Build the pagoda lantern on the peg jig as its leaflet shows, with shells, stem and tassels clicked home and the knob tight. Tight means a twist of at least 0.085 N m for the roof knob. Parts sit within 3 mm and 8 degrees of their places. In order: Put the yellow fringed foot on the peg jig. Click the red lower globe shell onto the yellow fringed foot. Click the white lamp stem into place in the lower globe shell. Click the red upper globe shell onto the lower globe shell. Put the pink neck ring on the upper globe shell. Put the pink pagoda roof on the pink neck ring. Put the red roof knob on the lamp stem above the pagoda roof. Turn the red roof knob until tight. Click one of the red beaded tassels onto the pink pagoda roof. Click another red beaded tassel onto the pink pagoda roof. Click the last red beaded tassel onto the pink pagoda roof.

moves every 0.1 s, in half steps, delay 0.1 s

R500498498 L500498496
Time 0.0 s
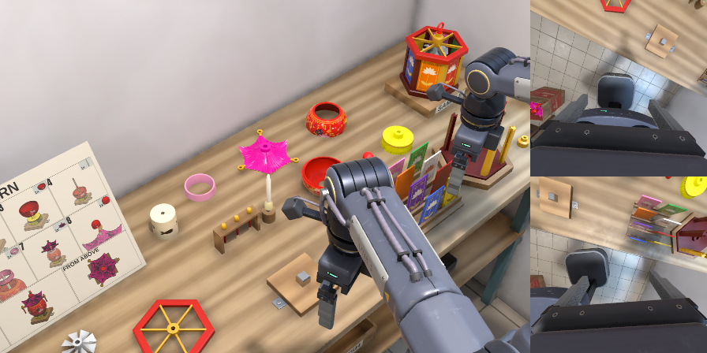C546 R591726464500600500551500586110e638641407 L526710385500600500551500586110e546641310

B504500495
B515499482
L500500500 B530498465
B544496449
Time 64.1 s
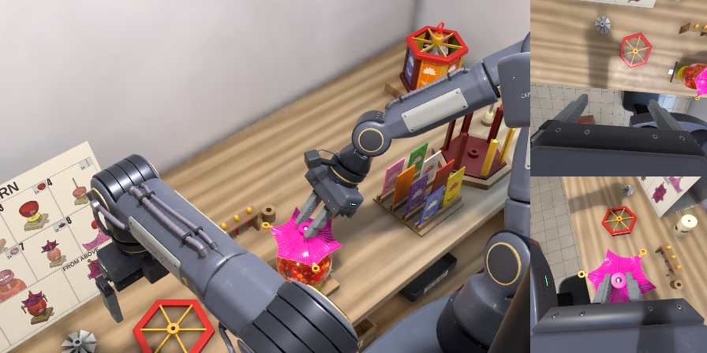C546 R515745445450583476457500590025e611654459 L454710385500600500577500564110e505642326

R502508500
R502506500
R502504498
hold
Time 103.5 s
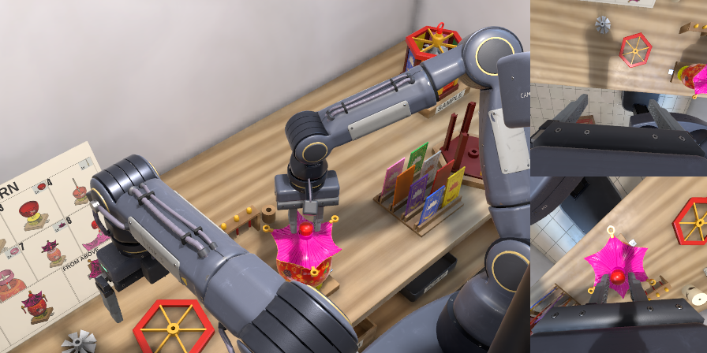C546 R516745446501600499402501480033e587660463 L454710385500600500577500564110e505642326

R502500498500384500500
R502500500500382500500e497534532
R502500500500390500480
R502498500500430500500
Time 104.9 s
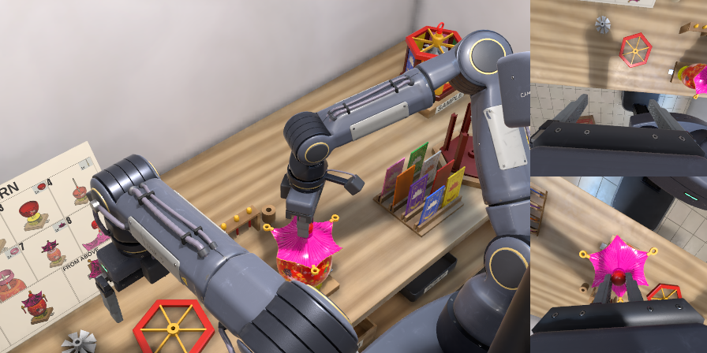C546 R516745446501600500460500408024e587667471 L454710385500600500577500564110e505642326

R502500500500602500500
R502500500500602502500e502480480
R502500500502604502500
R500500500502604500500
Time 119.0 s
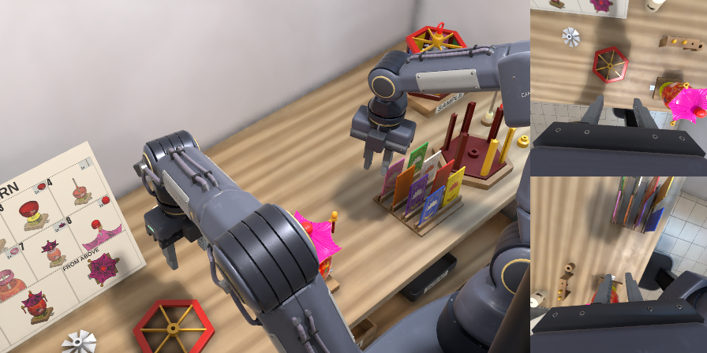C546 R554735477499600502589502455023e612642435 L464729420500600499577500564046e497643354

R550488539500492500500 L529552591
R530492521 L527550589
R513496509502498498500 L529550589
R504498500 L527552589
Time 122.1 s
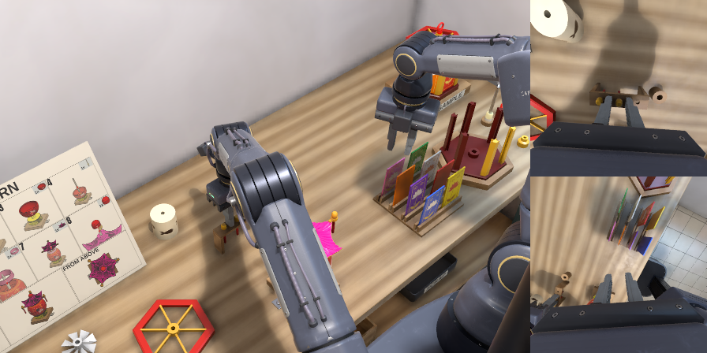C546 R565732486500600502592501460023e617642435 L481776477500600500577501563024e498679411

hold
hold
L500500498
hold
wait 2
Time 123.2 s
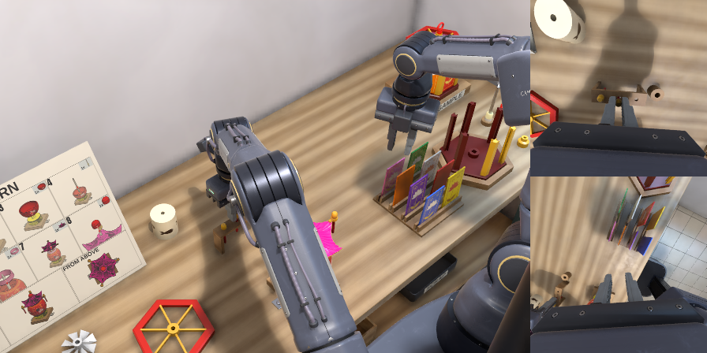C546 R565732486500600502592501460023e617642435 L481771477499600500577501563011e498677409

L505414490
L512408479
L524408462
L534412445
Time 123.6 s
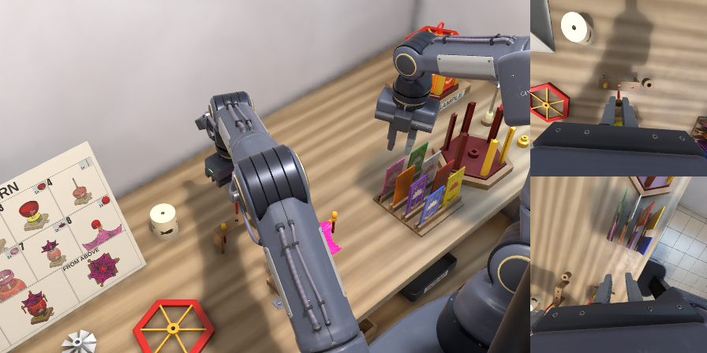C546 R565732486500600502592501460023e617642435 L482754476499600500577501563011e500669404

L541424434
L546432426
L546444424
L546454426
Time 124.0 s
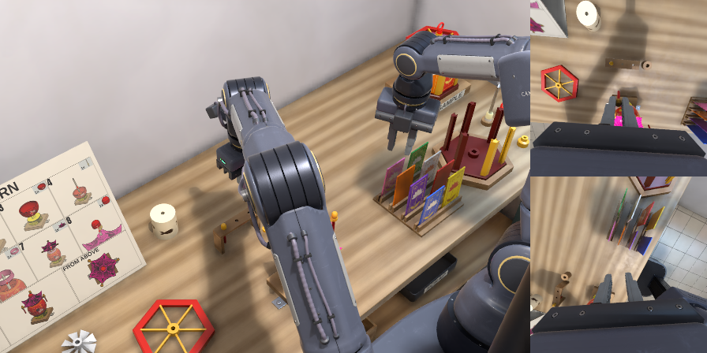C546 R565732486500600502592501460023e617642435 L490738463499600500577500563011e504655390

L534482445
L519508468
L507514487
hold
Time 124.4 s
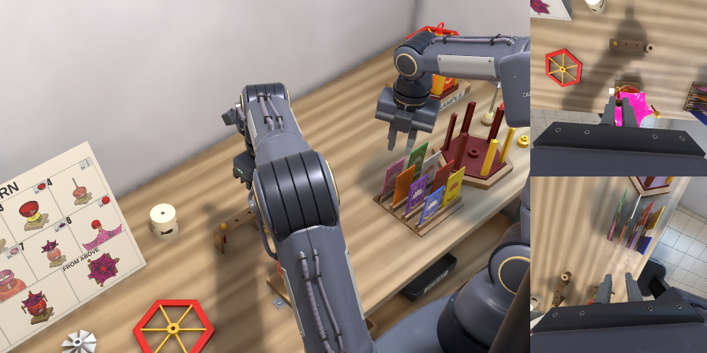C546 R565732486500600502592501460023e616642435 L497733452499600500577501563011e507648379

hold
hold
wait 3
L498510496502498500500
L496522496
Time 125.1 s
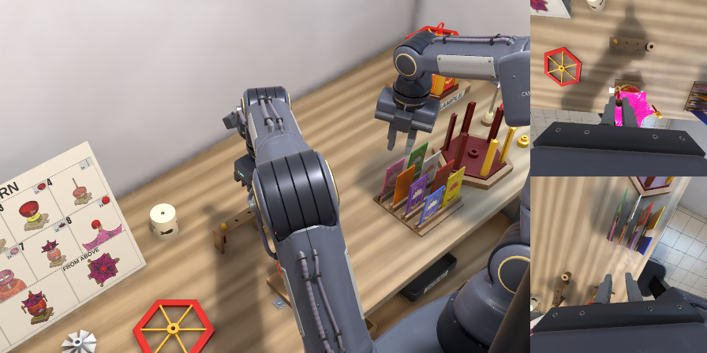C546 R565732486500600502592501460023e616642435 L497734452500600499577501564011e507648379

L496528496
L498528496
L500534496
L500540498
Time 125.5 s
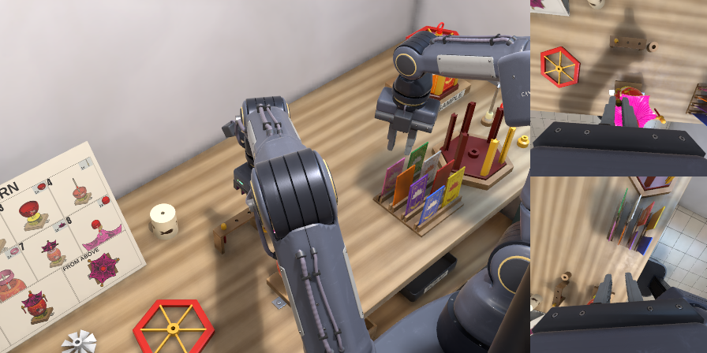C546 R565732486500600502592501460023e616642435 L497739452500600500577500564011e506648380

L500544498
L500542498
L500532498
L500520496
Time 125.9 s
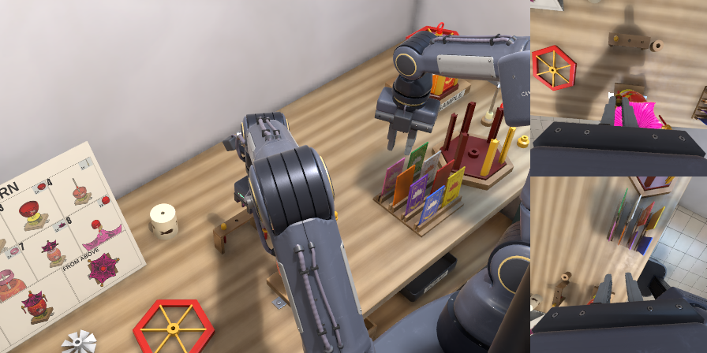C546 R565732486500600502592501460023e616642435 L497748452499600500577500564011e505650384

L500508498
L500502498
hold
hold
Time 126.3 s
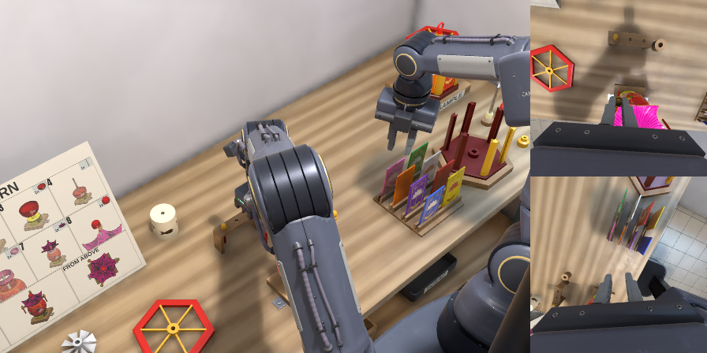C546 R565732486500600502592501460023e616642435 L497751452500600500577500564011e505651385

L500500498500500500515
L500500498500500500513
hold
hold
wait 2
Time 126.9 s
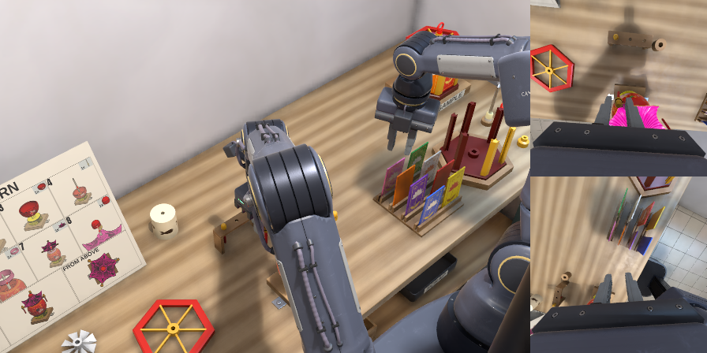C546 R565732486500600502592501460023e616642435 L497751452500600500577500564024e505651385

L500486498502502500500
L500466498
L489462509500508500500
L471476523500516500500
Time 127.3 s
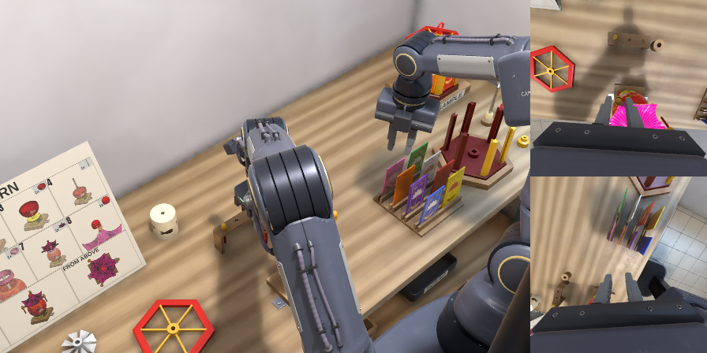C546 R565732486500600502592501460023e616642435 L497748452500600501577500564024e505650383

L452502539500524500500
L440524550500530500500
L434540555500536500500
L434550553500536500500
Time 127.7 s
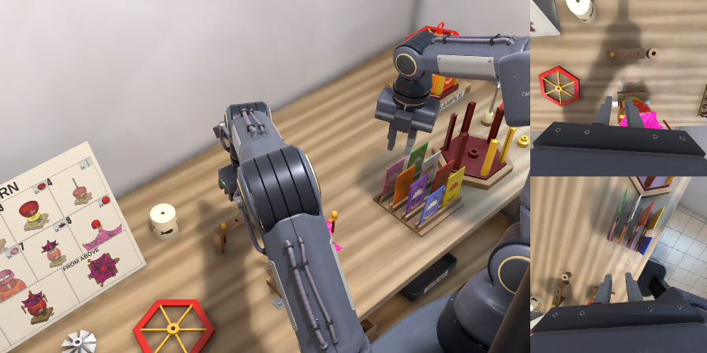C546 R565732486500600502592501460023e616642435 L488747459500600500586500551024e501655389

L445558547500536500500
L456568538500534500500
L471564525502528500500
L485552512502520500500
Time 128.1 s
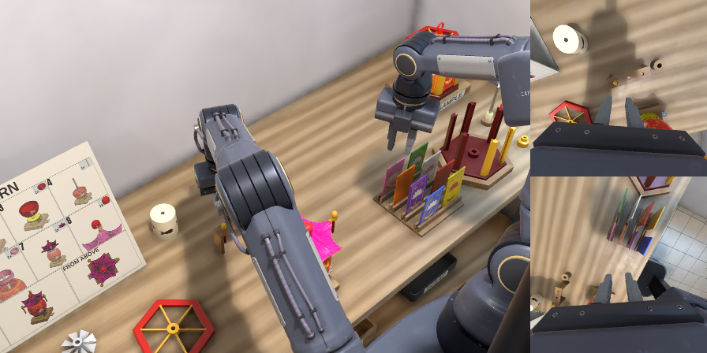C546 R565732486500600502592501460023e617642435 L476760470500600499596500527024e493669400

L496532504502514500500
L500512500
L500502498
hold
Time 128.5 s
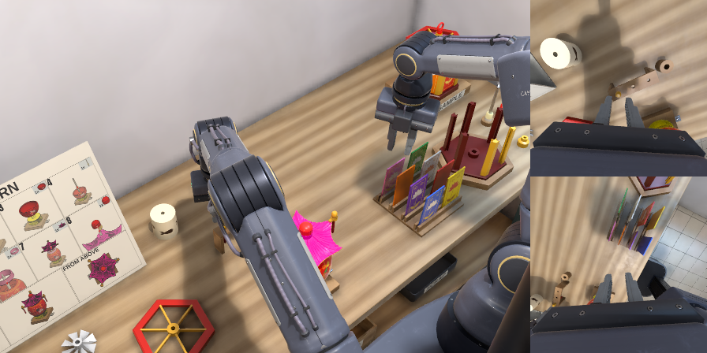C546 R565732486500600502592501460023e617642435 L474767472501600500599499516024e491674403

hold
L500518498
L500538500
L500542498500498502500
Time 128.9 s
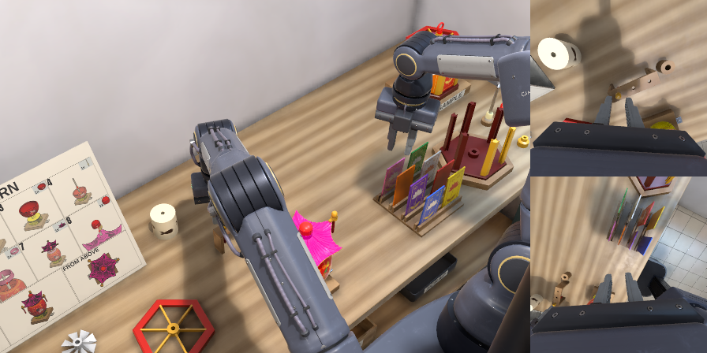C546 R565732486500600502592501460023e617642435 L474770472500600500599500516024e491674403

L500530498
L502514498
L500506498
L500500498
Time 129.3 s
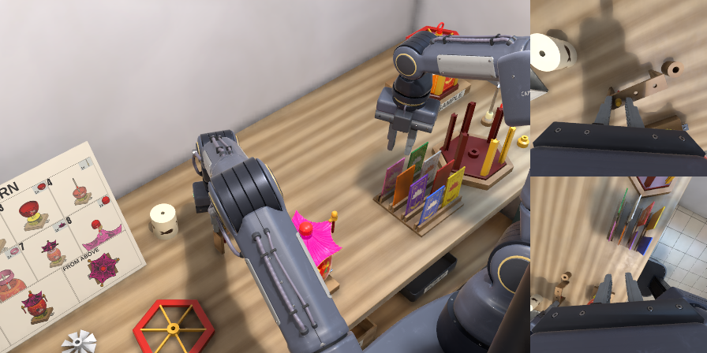C546 R565732486500600502592501460023e617642435 L474776472499600500599501517024e491677405

L500498498500500500476
L500498498
hold
hold
hold
